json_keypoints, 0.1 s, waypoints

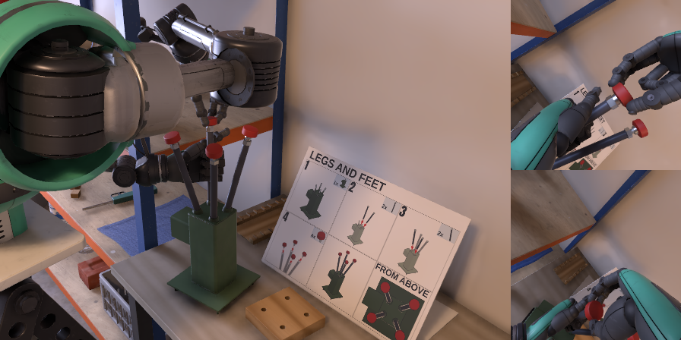R 512 87 390, -15 -13 -98, 98 7 -16, 21, tips 6 28 123, 24 62 124, 7 66 124, -10 40 59, -21 39 54. L 507 18 317, 22 -96 16, -97 -19 18, 0, tips 62 -99 78, 23 -43 55, 5 -44 52, -13 -43 51, -28 -40 57. Base. Camera -284 -741 897, 66 58 -48, 66 -75 1
{"right": {"points": [529.9, 102.5, 507.6, 491.4, 85.2, 393.4, 532.1, 87.9, 386.7], "thumb": [5.6, 27.8, 122.9], "index": [23.8, 62.0, 124.1], "middle": [6.5, 66.2, 124.5], "ring": [-10.0, 40.0, 59.0], "little": [-21.1, 39.5, 53.9]}, "left": {"points": [480.4, 133.1, 297.9, 497.1, 15.7, 318.9, 516.4, 19.5, 315.3], "thumb": [62.1, -98.6, 77.9], "index": [23.2, -42.6, 55.3], "middle": [5.1, -44.3, 52.4], "ring": [-12.7, -42.9, 50.9], "little": [-28.1, -40.3, 57.3]}, "base": [0.0, 0.0, 0.000]}

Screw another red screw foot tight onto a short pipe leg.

{"right": {"points": [529.6, 101.3, 508.0, 498.2, 84.9, 392.5, 525.8, 83.0, 388.7], "thumb": [23.6, 44.8, 118.9], "index": [22.8, 59.1, 123.1], "middle": [5.5, 58.2, 122.5], "ring": [-9.6, 41.1, 56.9], "little": [-21.0, 40.4, 52.6]}, "left": {"points": [477.6, 132.3, 300.4, 496.2, 14.5, 317.6, 515.4, 18.7, 313.9], "thumb": [64.8, -95.1, 79.9], "index": [23.3, -45.1, 56.1], "middle": [5.1, -46.6, 53.2], "ring": [-12.8, -44.1, 48.5], "little": [-28.2, -40.4, 56.1]}, "base": [-0.1, -0.8, 0.000]}
